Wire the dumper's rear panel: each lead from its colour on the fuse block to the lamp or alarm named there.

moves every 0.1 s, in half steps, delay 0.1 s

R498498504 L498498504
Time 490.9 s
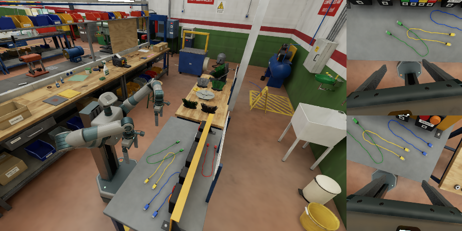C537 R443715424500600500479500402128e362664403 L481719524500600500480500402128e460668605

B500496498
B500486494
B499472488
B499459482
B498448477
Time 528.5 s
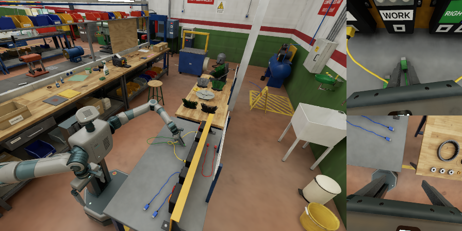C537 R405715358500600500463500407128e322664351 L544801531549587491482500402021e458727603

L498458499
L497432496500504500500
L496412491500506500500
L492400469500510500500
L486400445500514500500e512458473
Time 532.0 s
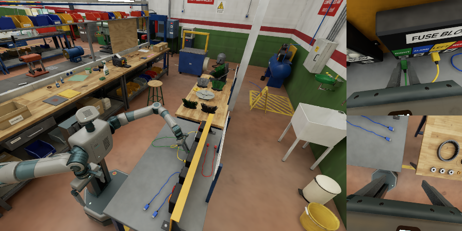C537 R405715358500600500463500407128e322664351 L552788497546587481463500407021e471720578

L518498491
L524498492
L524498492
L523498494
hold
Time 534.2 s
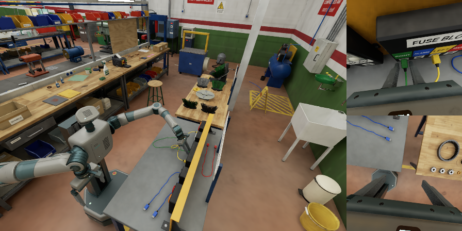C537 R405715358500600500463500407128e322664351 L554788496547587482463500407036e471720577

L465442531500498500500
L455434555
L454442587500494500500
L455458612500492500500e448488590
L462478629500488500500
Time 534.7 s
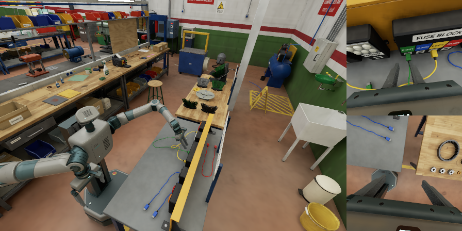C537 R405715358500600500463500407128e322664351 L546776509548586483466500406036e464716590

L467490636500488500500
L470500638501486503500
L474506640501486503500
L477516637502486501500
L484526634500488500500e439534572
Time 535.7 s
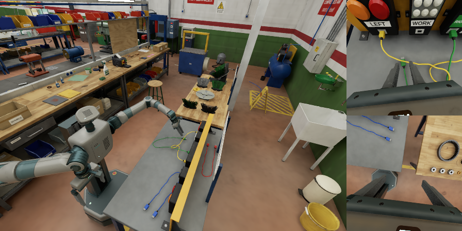C537 R405715358500600500463500407128e322664351 L542787555549587490480500402036e444727617

L506514501
hold
hold
L498498499
hold
hold
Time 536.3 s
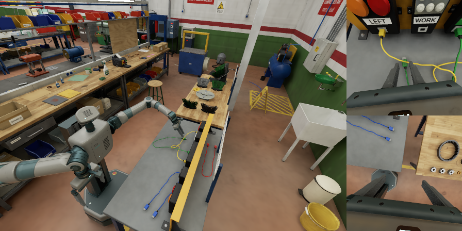C537 R405715358500600500463500407128e322664351 L543789555549587490480500402036e444727617

hold
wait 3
L487510500500498500496
L478524502
L471542503500496500500
L476552503
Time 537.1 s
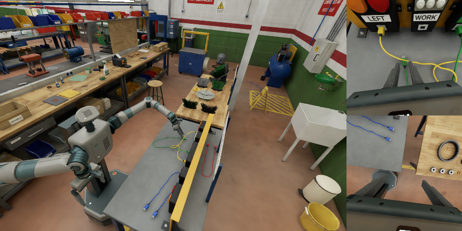C537 R405715358500600500463500407128e322664351 L540792556549587491481500402032e443729618

L483552502
L493544501
L511526497
L528510494e526490475
L540500492
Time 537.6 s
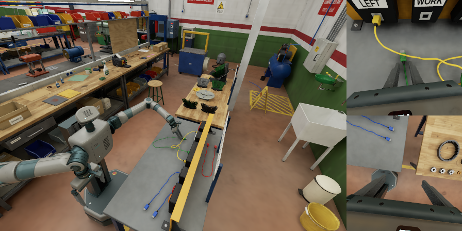C537 R405715358500600500463500407128e322664351 L541801556549587491482500402032e444731618

L541496490
L528500494
hold
hold
L498498499
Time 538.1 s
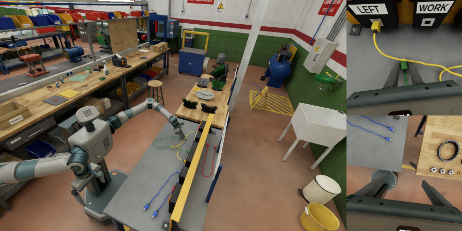C537 R405715358500600500463500407128e322664350 L546801554549587491482500402032e448730614

L498498499500500500468
hold
hold
hold
hold
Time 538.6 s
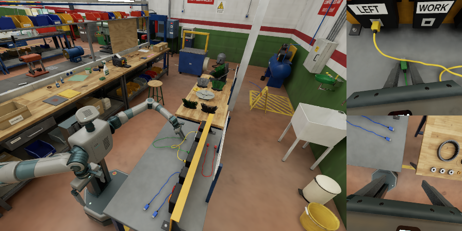C537 R405715358500600500463500407128e322664350 L546801554549587491482500402021e448730614

hold
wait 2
L478494504
L458486507
L443464510
L443438509
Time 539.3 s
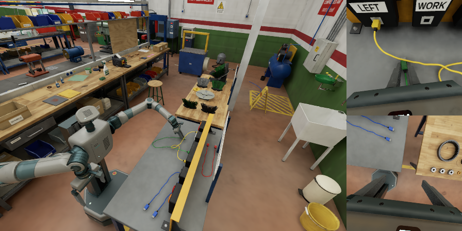C537 R405715358500600500463500407128e322664350 L541799555549587491482500402021e445730617

L457408496
L470392475
L475402440500502500500e519458476
L472424406
L468454381502504501500
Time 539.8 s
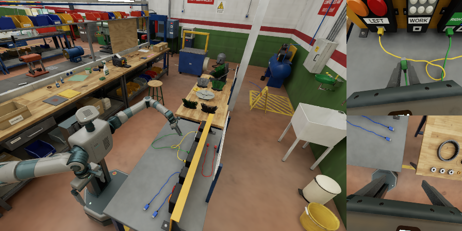C537 R405715358500600500463500407128e322664351 L534780546549586490481500402021e444725617

L465472369500504500500
L464488366500506500500
L463494365500506500500e558464424
L463496365500506500500e559466418
L463496365499506502500e558464411
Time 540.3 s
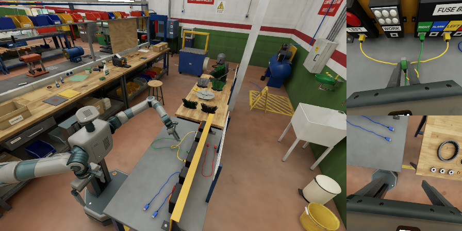C537 R405715358500600500463500407128e322664351 L528778521549587490478501402021e455717603

L463496365e557468405
L463498365497506501500e553472404
L463498365498506499500e550472395
L463498365498506499500e548476392
L463496365500506500500e545476384
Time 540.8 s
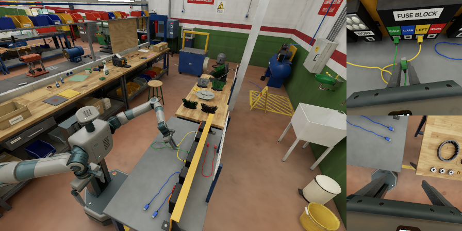C537 R405715358500600500463500407128e322664351 L520778492548587487474500403021e466711583

L463496365e540478381
L463496365500506500500e535482378
L463498368e529484375
L463496368498506499500e523488374
L463496368498506499500e518490372
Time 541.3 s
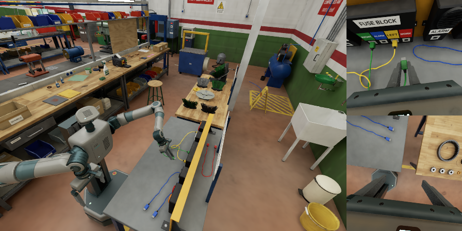C537 R405715358500600500463500407128e322664351 L512777461548587486471500404021e473706557

L463496365498506499500e512494373
L464496366498506499500e507496370
L464498366e501500369
L463498368500506500500e494500370
L463498368
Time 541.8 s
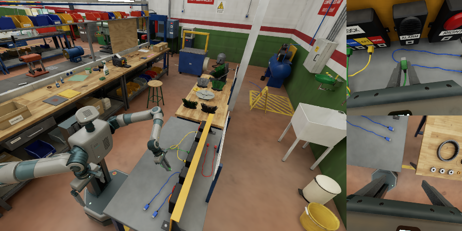C537 R405715358500600500463500407128e322664351 L505777433547587484467501406021e474705530

L463496368498506499500
L466498367
L470502369498506499500e472518372
L477510368e465524369
L485518370e461532373
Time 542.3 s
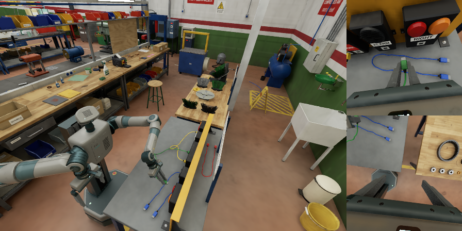C537 R405715358500600500463500407128e322664351 L499778407546587483464501407021e469707503

L499534386498502499500e465548387
L516544409e470554407
L526544441
L529536470
L521524491
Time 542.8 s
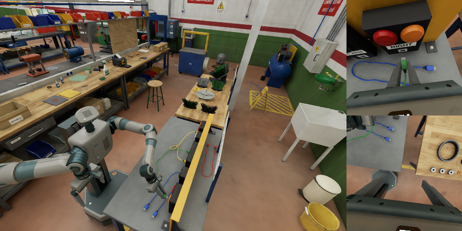C537 R405715358500600500463500407128e322664351 L502787388546587482464501407021e464716485

L512512499
L506504501
hold
L501500503
hold
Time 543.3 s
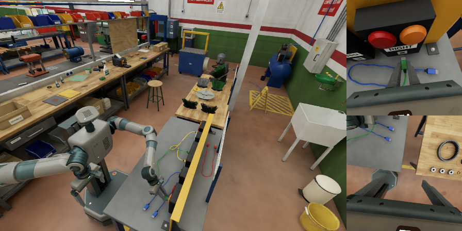C537 R405715358500600500463500407128e322664351 L504788388547587482463500407021e464718485

hold
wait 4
L500498504
L499498506
hold
hold
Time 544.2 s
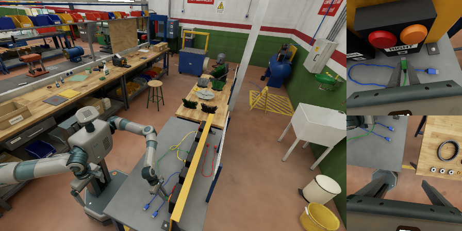C537 R405715358500600500463500407128e322664351 L504788388547587482463500407021e464718485

hold
hold
L510496498
L518496496
L523498494
L519498494
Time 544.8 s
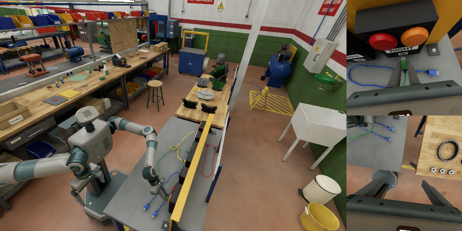C537 R405715358500600500463500407128e322664351 L507788388546587482463500407021e464719484

L515498497498500499500
L513496498
L514496496
L516496495
L521498495
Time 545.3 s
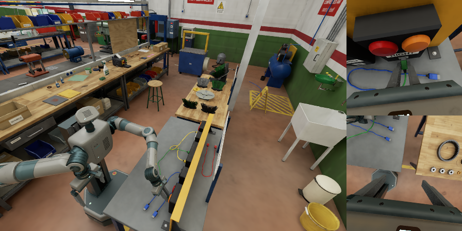C537 R405715358500600500463500407128e322664351 L509788386546587482463500407021e463721482

L523498494
L523498494
L525498495
hold
hold
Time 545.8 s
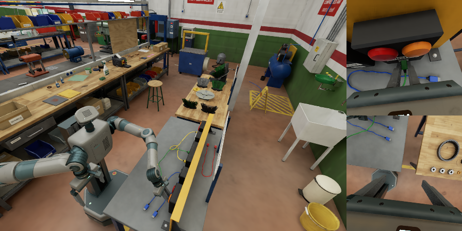C537 R405715358500600500463500407128e322664351 L511788385545587482463500407021e462722480

L508498502
L502498505
L497498505
L495498506e502494505
Le498494499
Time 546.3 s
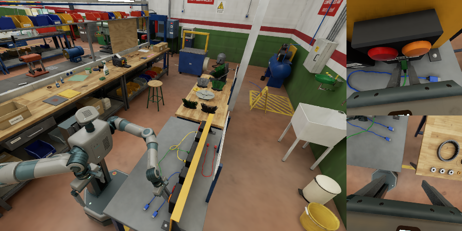C537 R405715357500600500463500407128e322664351 L511788385547587481463500407021e463721482

hold
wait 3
L498496504500500500500
hold
hold
hold
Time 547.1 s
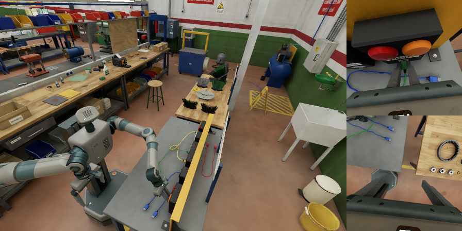C537 R405715358500600500463500407128e322664351 L511788385547586481463500407021e463721482

L498496504500500500515
hold
L498498504
hold
L493492505
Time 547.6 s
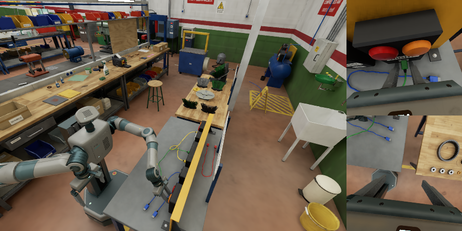C537 R405715358500600500463500407128e322664351 L511788386547586481463500407036e463721482

L484474510
L472456515500504500500
L463444514500514500500
L460444511502526501504
L466456505503536499500
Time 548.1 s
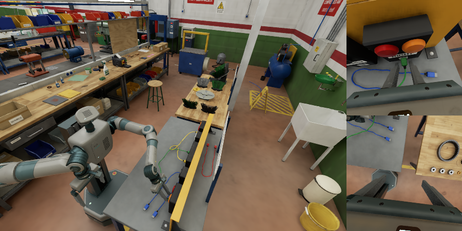C537 R405715358500600500463500407128e322664351 L506780387546586479457500410040e464715486

L473468499503544499500
L475480496503548499500e515494533
L476484494503550499500
L475488491504550497500
L474490489502550496500
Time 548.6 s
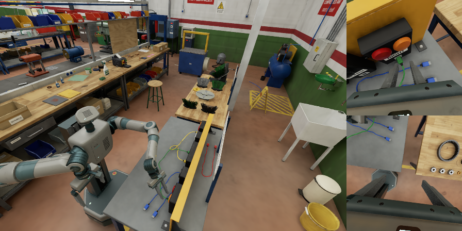C537 R405715358500600500463500407128e322664351 L500776386536587466427503432040e467713494

L475494487501548498500
L476498485501548498500
L476500485501548498500
L477502483502550496500
L479504484502550496500
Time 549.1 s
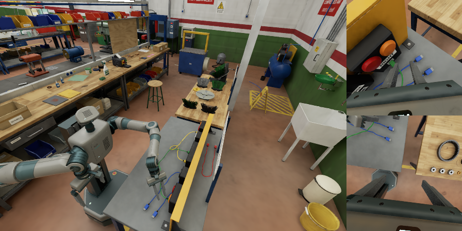C537 R405715358500600500463500407128e322664351 L496776382525587457409505458040e470717497

L480506483499550497500e505526496
L482508484499550497500e504530493
L482510484499550497500
L483514484500548496500
L484514483500548496500
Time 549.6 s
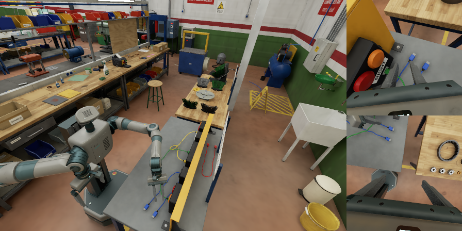C537 R405715358500600500463500407128e322664351 L492778378509586450400508496040e470723496

L485516485499548497500
L486516484499550497500
L488518485499550497500
L488520485497548496500
L488522485497546496500
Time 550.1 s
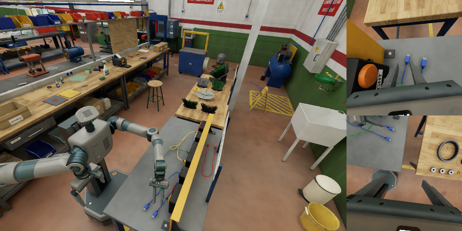C537 R405715358500600500463500407128e322664351 L489782374492586450405510531040e469731490

L488526485497538496500
L490530484499526497500
L492528485
L494520490500506500500
L497510496
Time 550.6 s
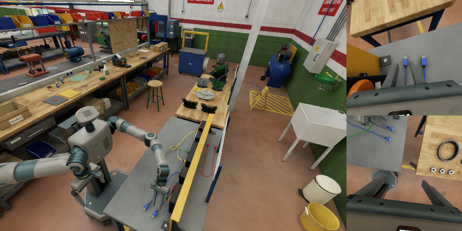C537 R405715358500600500463500407128e322664351 L488788371486586451411511545040e465737483

hold
hold
hold
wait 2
L493510492
L489522483499498497500
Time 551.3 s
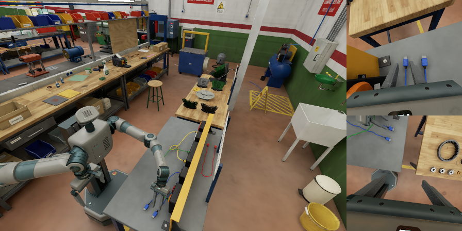C537 R405715358500600500463500407128e322664351 L488789370485586451411511545040e465737482

L486542479e486520479
L490554485e489524483
L494554495e491530491
L497544501e493530492
L498526504e495522493
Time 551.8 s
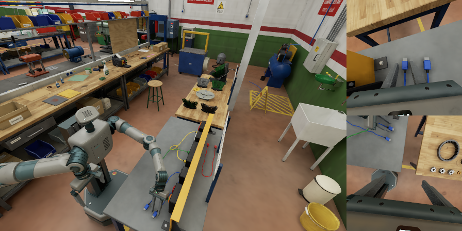C537 R405715358500600500463500407128e322664351 L486799367487586451411512544040e463742479

L498514504e495510493
Le495504493
hold
hold
L499498502500500500460
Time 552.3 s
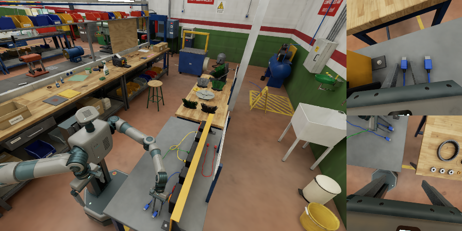C537 R405715358500600500463500407128e322664351 L486801367487586451411512544040e463743479

hold
hold
hold
L498496504
L496478503
L497456505498498499500
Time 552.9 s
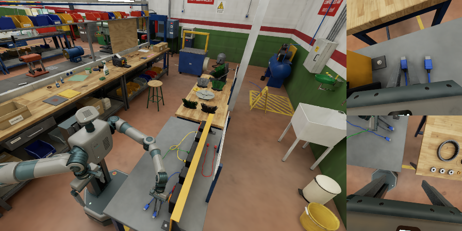C537 R405715358500600500463500407128e322664351 L486800367487586451411511544021e463743479

L501424512498496499500
L507404526500492500500
L518400552501482503500
L526410579501470503500e544442584
L535434602501462503500e551448613
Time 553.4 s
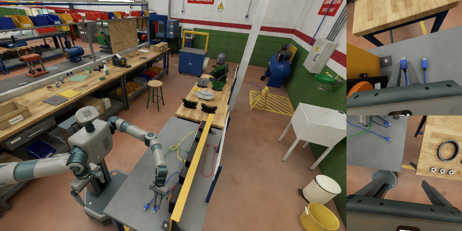C537 R405715358500600500463500407128e322664351 L489783373491586450407511536021e468733488

L540456614500456504500e548454623
L541476616500454504500
L541488616500452504500
L541494616502454505500
L542496617502454505500
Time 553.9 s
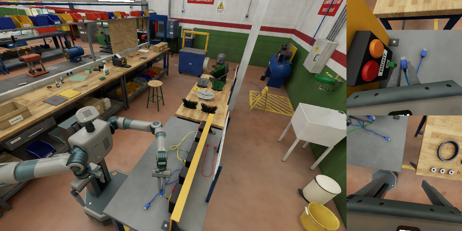C537 R405715358500600500463500407128e322664351 L497778396506586449400509504021e477725514

L541498619502454505500e513478604
L541498619501452503500
L541496619501452503500
L542498617500452504500
L542496617500452504500
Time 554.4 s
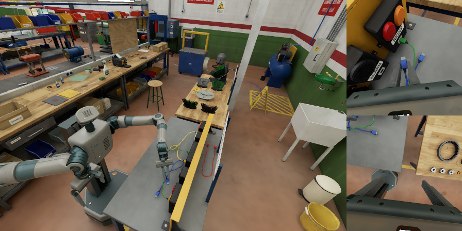C537 R405715358500600500463500407128e322664351 L507777423522586454406506466021e479721536

L542498617498452504500e496488581
L542496617499452502500e492486579
L542496617499452502500e489488580
L542496617498452504500e489492573
L542498617498452504500e487494572
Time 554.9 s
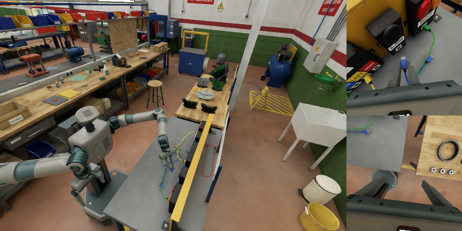C537 R405715358500600500463500407128e322664351 L515777444534586462421504439021e477718554

L542498617498452504500
L541498616499452502500
L543500615499452502500
L545502616499454502500e484502557
L553510618499458502500e483508559
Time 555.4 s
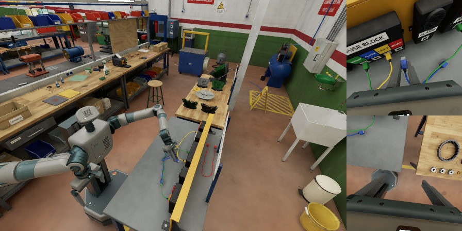C537 R405715358500600500463500407128e322664350 L525777468543586474447501415021e474718568

L561518616499464502500e485516555
L570532595500474500500e490522540
L569544566500484500500
L556546532
L540540510
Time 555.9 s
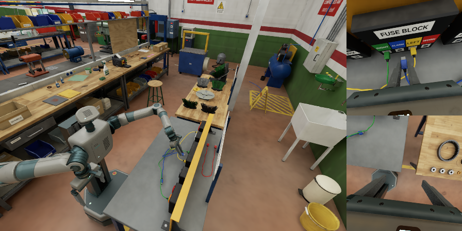C537 R405715358500600500463500407128e322664351 L539785486546587482463500407021e472722576

L522524498
L511512497
hold
L500500500
hold
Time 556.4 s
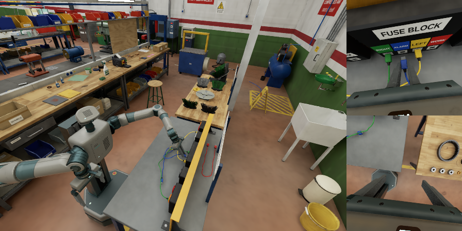C537 R405715358500600500463500407128e322664351 L542788486547587482463501407021e473724575

hold
hold
hold
hold
hold
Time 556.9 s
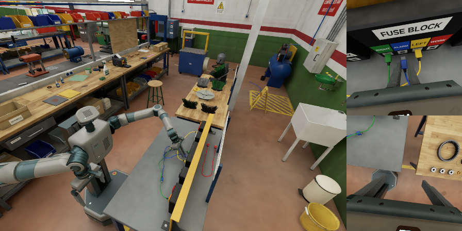C537 R405715358500600500463500407128e322664351 L542788486547587482463500407021e473724575

hold
L498498499
hold
hold
hold
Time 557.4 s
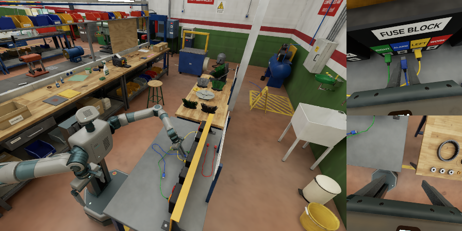C537 R405715358500600500463500407128e322664351 L542788485547587482463501407021e473724574

hold
hold
L511498497498498499500
L522500493
L525500491
L520500492
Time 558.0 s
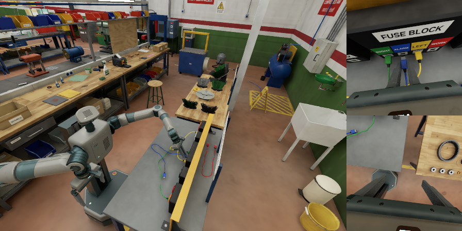C537 R405715358500600500463500407128e322664351 L545788484547587482464500407021e474725572

L514498494
L513498498
L514498496
L514498494
L520498492
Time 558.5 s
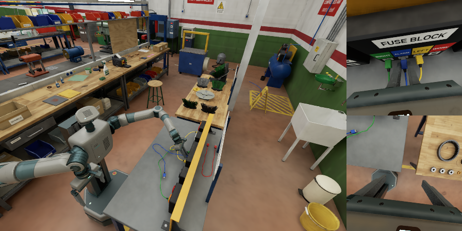C537 R405715358500600500463500407128e322664351 L547788483546587482464500407021e474725570

L525498491
L525498491
L527498492
hold
L516498495
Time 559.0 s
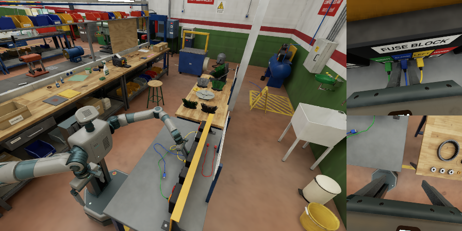C537 R405715358500600500463500407128e322664351 L549788483545588483463500407021e475726567

L510498498
L502498501
L497498501
L495498502
hold
